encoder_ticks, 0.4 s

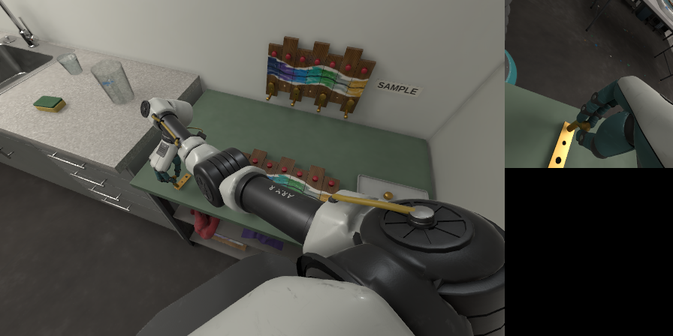R joints 54 -11 37 30 -100 -102, 546 -29 63, 0 0 -100, -41 91 0, 7, tips 15 34 124, 24 56 126, 6 57 126, -10 40 58, -21 40 53. Torso joints 441. Base. Head -31 54. Camera 56 -40 685, 50 -31 -81, -52 -85 0
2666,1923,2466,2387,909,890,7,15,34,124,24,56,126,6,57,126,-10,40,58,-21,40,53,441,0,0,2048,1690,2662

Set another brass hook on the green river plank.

2551,1971,2758,2405,796,895,0,16,44,121,23,51,124,6,51,123,-11,42,56,-21,41,51,441,0,0,2048,1690,2662
